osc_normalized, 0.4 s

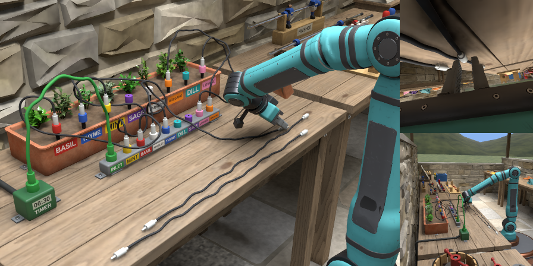R 495 -244 826, -21 -71 -67, 96 -28 -1, 19. Camera -297 969 1527, 61 -65 -46, -72 -69 1

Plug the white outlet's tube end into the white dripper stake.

[0.007, -0.001, -0.037, 0.000, 0.000, 0.004, 0.66]
